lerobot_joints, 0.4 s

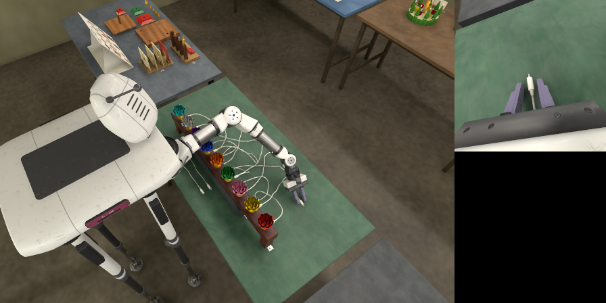R joints -12 95 127 80 16 30 85, 742 -358 816, -12 -70 -70, -99 17 0, 28. Torso joints 681. Base. Camera 63 -723 2248, 32 47 -82, 81 -58 -2
{"j1.pos": -11.7, "j2.pos": 95.5, "j3.pos": 127.4, "j4.pos": 80.1, "j5.pos": 15.8, "j6.pos": 29.9, "j7.pos": 84.9, "grip.pos": 26, "t1.pos": 681.1, "forward.pos": 0.0, "left.pos": 0.0, "turn_left.pos": 0.0}

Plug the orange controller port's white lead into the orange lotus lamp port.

{"j1.pos": -11.6, "j2.pos": 95.4, "j3.pos": 127.4, "j4.pos": 80.0, "j5.pos": 15.8, "j6.pos": 29.9, "j7.pos": 84.9, "grip.pos": 0, "t1.pos": 681.0, "forward.pos": 0.0, "left.pos": 0.0, "turn_left.pos": 0.0}
